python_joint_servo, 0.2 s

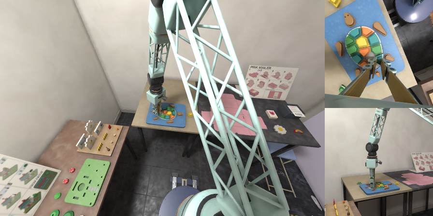R joints -29 49 112 0 20 152, 659 345 815, 0 0 -100, -83 55 0, 17. Torso joints 156. Base. Camera 57 221 1582, 65 9 -76, 14 -99 0
arm.servo_j([-0.503, 0.847, 1.949, -0.003, 0.350, 2.661])
arm.gripper.move(0.017)
torso.move(0.156)
base.move(0.000, 0.000, 0.000)

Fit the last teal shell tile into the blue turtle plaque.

arm.servo_j([-0.503, 0.853, 1.949, -0.003, 0.342, 2.661])
arm.gripper.move(0.016)
